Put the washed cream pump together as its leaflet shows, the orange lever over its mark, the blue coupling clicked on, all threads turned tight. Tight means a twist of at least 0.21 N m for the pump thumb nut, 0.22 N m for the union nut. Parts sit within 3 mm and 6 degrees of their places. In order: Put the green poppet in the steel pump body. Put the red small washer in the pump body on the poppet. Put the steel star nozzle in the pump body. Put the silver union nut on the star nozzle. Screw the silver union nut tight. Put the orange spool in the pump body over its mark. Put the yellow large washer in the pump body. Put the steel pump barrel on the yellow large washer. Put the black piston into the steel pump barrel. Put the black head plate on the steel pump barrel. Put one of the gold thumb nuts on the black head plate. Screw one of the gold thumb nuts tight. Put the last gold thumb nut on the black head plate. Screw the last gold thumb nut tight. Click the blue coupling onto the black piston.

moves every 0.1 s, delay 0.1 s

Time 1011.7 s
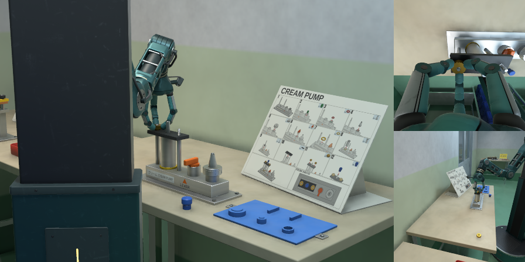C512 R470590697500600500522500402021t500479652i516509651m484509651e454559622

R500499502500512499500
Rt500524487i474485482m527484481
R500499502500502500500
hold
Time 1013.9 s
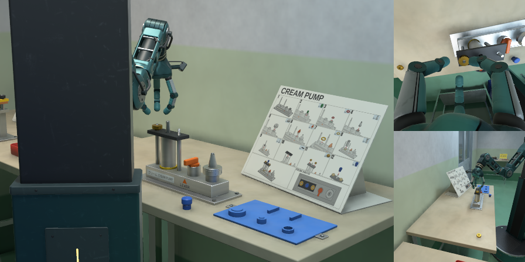C512 R469579701500600500506500400045t500469652i526515652m473515652e454555629

hold
B504500504
B514500516
R499500501 B528501533
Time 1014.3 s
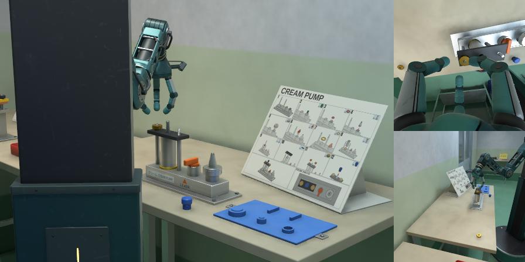C512 R468579702500600500506500400045t500469652i526515652m473515652e454555629

B542502549
R497503507 B553503559
R496503506 B559503565
B560504567
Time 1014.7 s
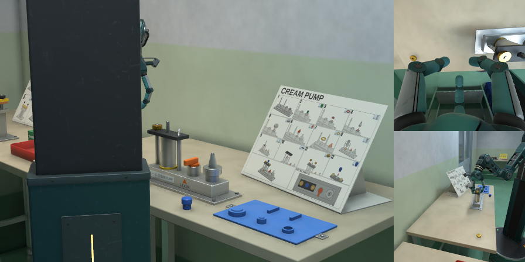C512 R445579723500600500521500402045t500469652i526515652m473515652e444555646

B556503563
B548502553
B536501540
R502498497 B522501526
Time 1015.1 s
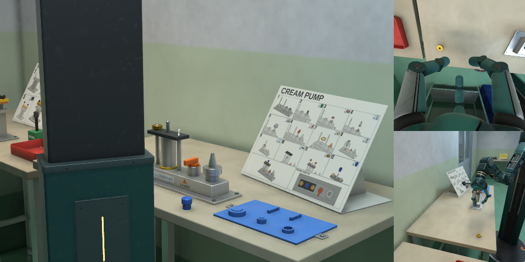C512 R413579744500600500537499407045t500469652i526515652m473515652e425554669

R504498497
hold
hold
hold
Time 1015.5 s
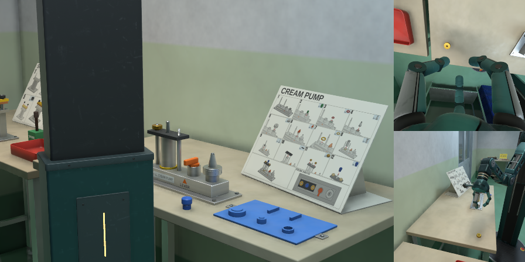C512 R408579746500600500540500408045t500469652i526515652m473515652e420554673

hold
hold
R498505502
R497509502
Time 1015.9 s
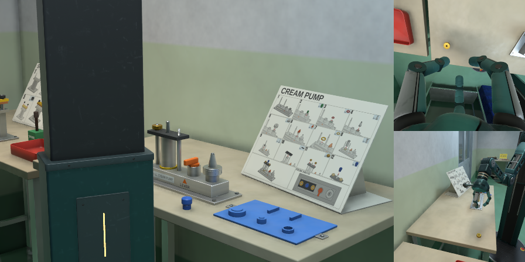C512 R408579746500600500540500408045t500469652i526515652m473515652e420555673

R495518503500499500500
R492526506
R487537509500498500500
R484545512500497500500
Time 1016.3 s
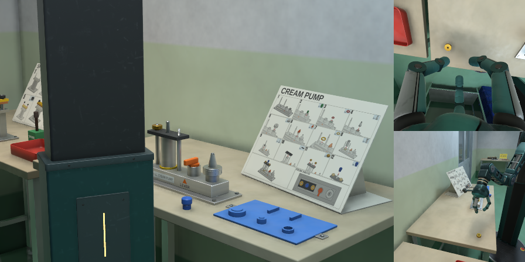C512 R406588748500600500541500409045t500469652i526515652m473515652e419555672

R482547512
R483545511501498500500
R486540508501497500500
R488535506
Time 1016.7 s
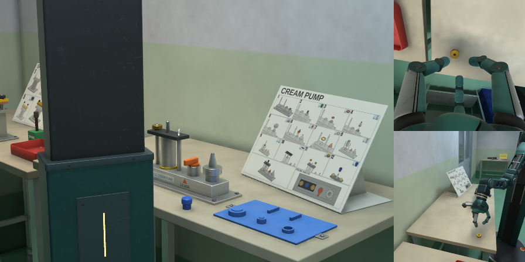C512 R398607753501600499545499410045t500469652i526515652m473515652e416555672

R491528505501498500500
R494522503
R497515502
R499509501501499501500
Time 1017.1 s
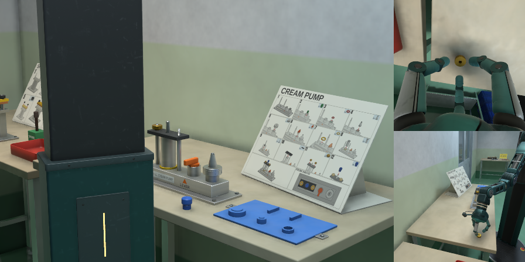C512 R395619755501600499547499412045t500469652i526515652m473515652e415553675

R500504500
hold
hold
hold
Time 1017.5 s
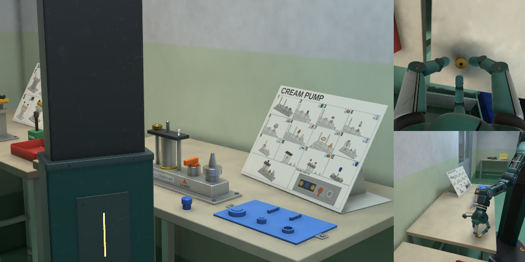C512 R395620755500600500548500412045t500469652i526515652m473515652e415553675

hold
R500503496
R501506493
R501509494
R500509498
R500511500
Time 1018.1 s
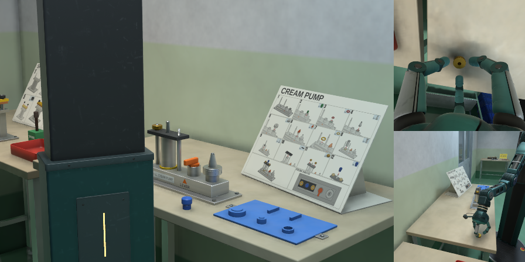C512 R395622753500600500548500412045t500469652i526515652m473515652e415554673

R500512501
R500511500
R500507500
hold
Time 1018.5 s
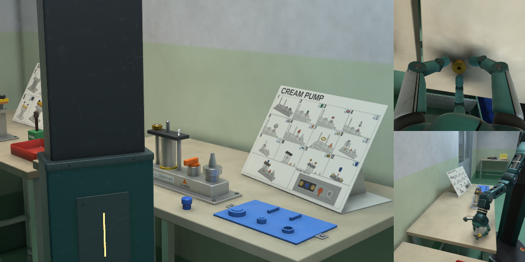C512 R395627753500600500548500412045t500469652i526515652m473515652e415553674

hold
Rt500503500i498499500m502499500
Rt500505500i496498500m504498500
Rt500505500
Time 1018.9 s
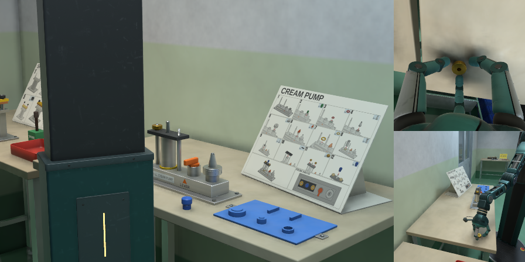C512 R395628753500600500548500412042t500471652i526515652m474515652e415553675

Rt500505500i496498500m504498500
Rt500505500i496498500m504498500
Rt500505500i496498500m504498500
Rt500505500i496498500m504498500
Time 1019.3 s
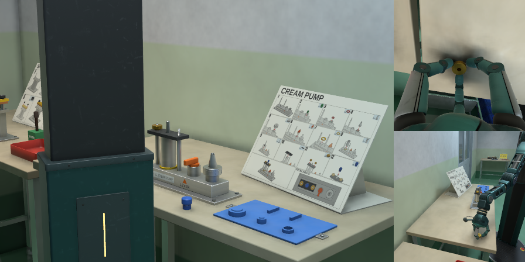C512 R395628753500600500548500412031t500477652i521512652m479512652e415553675

Rt500505500i496498500m504498500
Rt500499500i496498500m504498500
Rt500503498i497498498m504498498
Rt500507497i492495496m508495496
R500501500t500512495i487493493m513492493
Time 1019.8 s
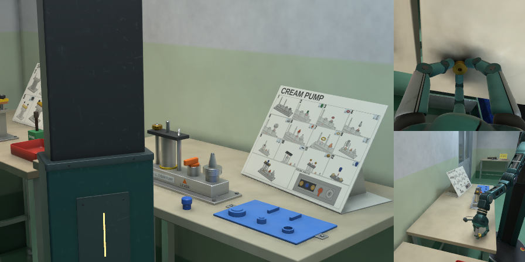C512 R395628753500600500548500412026t500479653i518511653m481511653e415553675

R500500500i487492493
R500496500m513492493
R501491499500501500500
R506483495500502500500
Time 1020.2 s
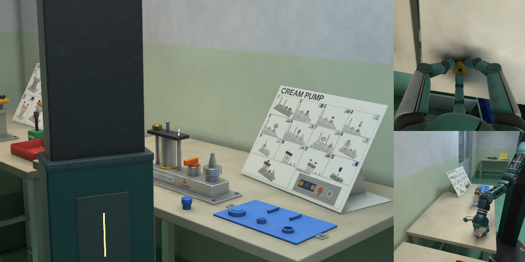C512 R395627753500600500548500412023t500481652i517510652m482510652e415553674

R513477490500504500500
R522472483500506500500
R528470478500507500500
R533470474500508499500
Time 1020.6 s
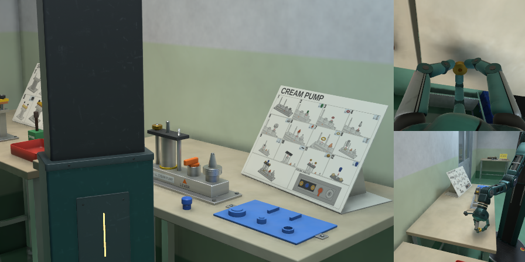C512 R400618749500600500543500410023t500481652i517510652m482510652e417558667

R535471472499508499500
R537472471499509500500
R537474471499509500500
R537475470499509500500
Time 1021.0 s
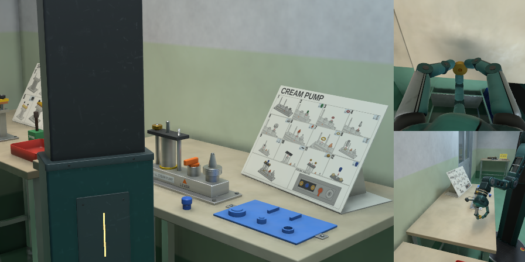C512 R415606737500600501532501405023t500481652i517510652m482510652e423564656

R538476469499510500500
R538477469499510499500
R538478469499510499500
R539479469499510500500
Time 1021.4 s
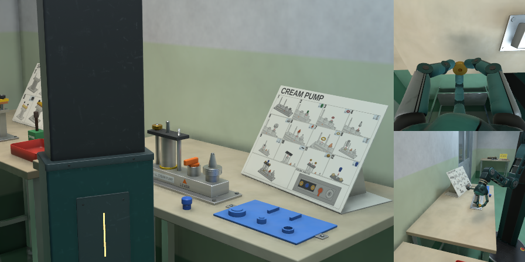C512 R431596725500600501518501402023t500481652i517510652m482510652e427567648

R540479468499511500500
R540480468499511499500
R539481468499511499500
R540482468499511500500
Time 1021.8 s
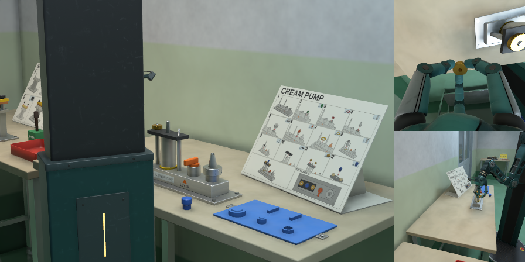C512 R447587711500600501502501400023t500481652i517510652m482510652e430568642

R540483468499511500500
R541484468499511500500
R541486468499511499500
R540488468499511499500
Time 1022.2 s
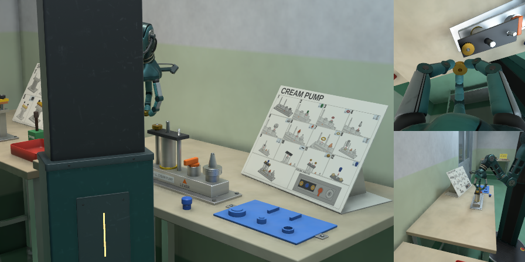C512 R463580697500600501486501401023t500481652i517510652m482510652e435568640

R538491470499511500500
R533497474499510500500
R528502478499508499500
R521507483499506499500
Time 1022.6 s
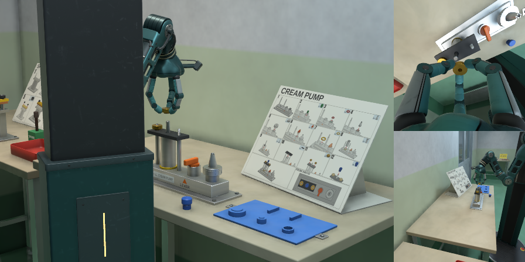C512 R479576685500600500471500404023t500481652i517510652m482510652e441567639

R514511489500505500500
R507511495500504500500
R502508498
R500504500
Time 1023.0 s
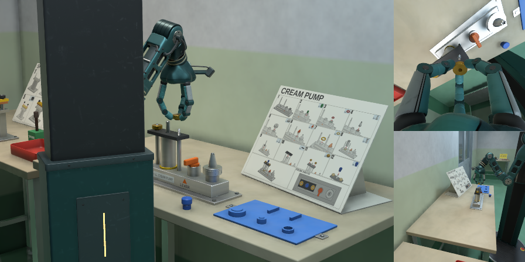C512 R486580680499600500463500407023t500481652i517510652m482510652e441568635

R500501500500500499500
hold
hold
hold
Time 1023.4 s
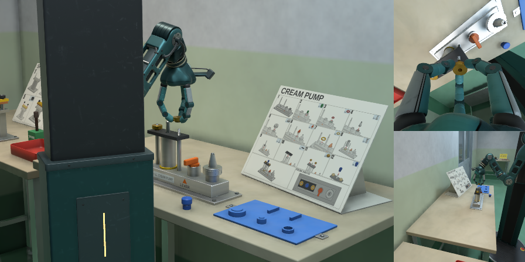C512 R486581680500600500463500407023t500481652i517510652m482510652e440568635

R500501501
R501503502
R502504502
R503505501
R502505501
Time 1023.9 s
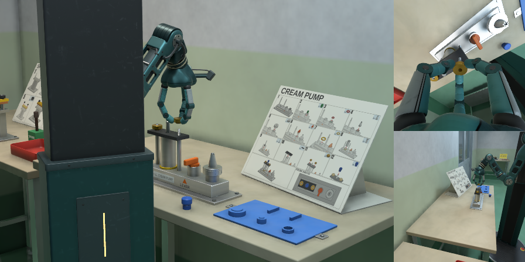C512 R486582680500600500463500407023t500481652i517510652m482510652e440568635

R501505501
R500506500
R499506500
R499505500
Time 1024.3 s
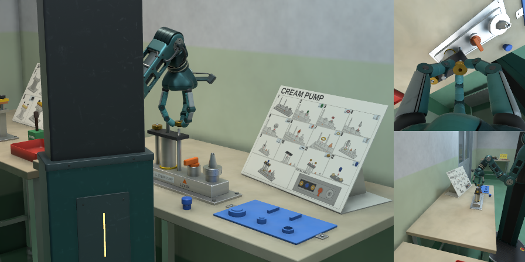C512 R487585680500600500463500407023t500481652i517510652m482510652e439569634

R500505500
R500506500
R500506500
R500507500
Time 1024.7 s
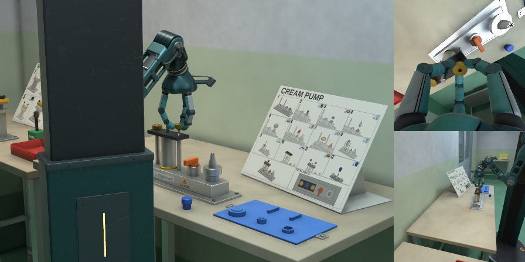C512 R486587680500600500463500407023t500481652i517510652m482510652e437569633

R501506501
R501505501
R500503500
hold
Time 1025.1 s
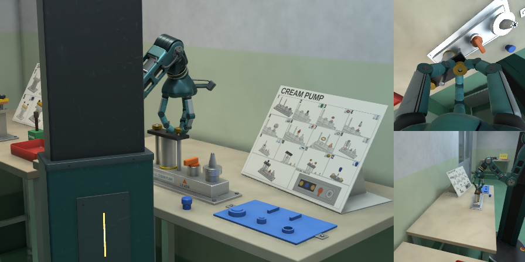C512 R486589680500600500463500407023t500482652i517510652m482511652e436569632

R501500501
hold
hold
R500500500
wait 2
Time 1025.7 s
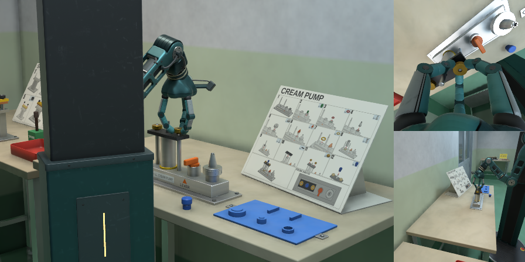C512 R486589680500600500463500407023t500482652i517510652m482511652e436569632

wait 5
Rt500507497i491495496m510493495
Rt500502499i497498499m504498499
R501501501t500499500i501500500m499500500
Rt500499500m499501500
Rt500498500i501501500m499501500
Rt500497500i502501500m499501500
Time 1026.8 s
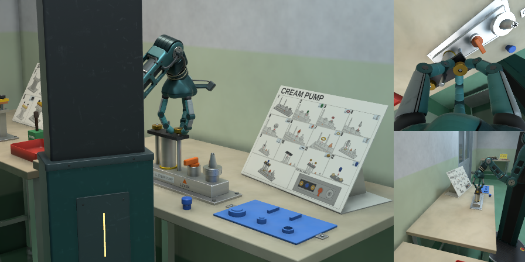C512 R487590680500600500463500407026t500480652i519511652m480512652e436569632

Rt500493500i505503500m496503500
Rt500488500i510506500m489506499
Rt500484500i514508500m486508499
Rt500484500i514508500m487508500
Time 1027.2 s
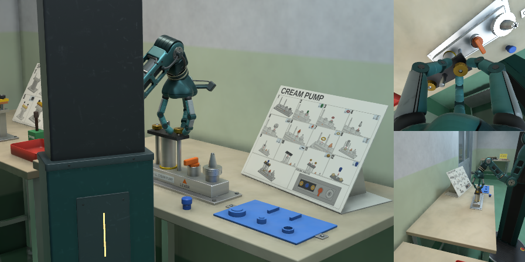C512 R487590681500600500463500407039t500472652i524514652m475514652e436569632

hold
hold
R501500500500500501500
R503499501500496501500
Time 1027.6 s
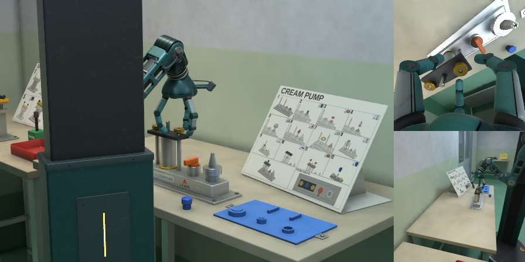C512 R487590680500600500463500407069t500457652i537521652m463522652e436569632

R505499502500493500500
R506500503500491500500
R506500503500490500500
R506500503500490500500
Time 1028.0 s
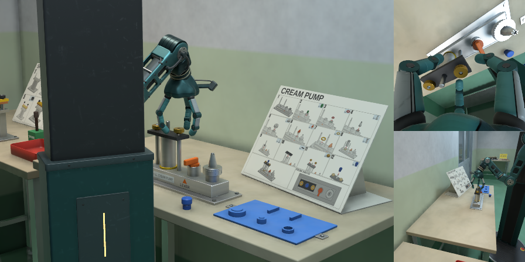C512 R488590681500600500471500404070t500456652i538522652m462522652e438569633

R506500503500491500500
R506500503500491500500
R506499503500490500500
R506500503500490500500
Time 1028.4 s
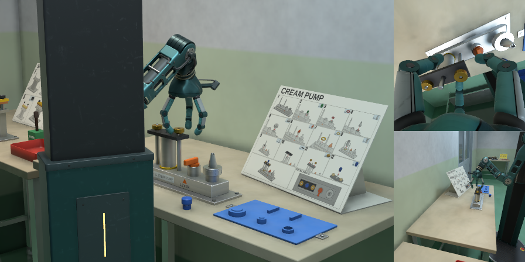C512 R491590683500600500485500401070t500456652i538522652m462522652e442568635

R507500504500491500500m502499500
R505500507
R503500510m507496500
R503500513m509495499
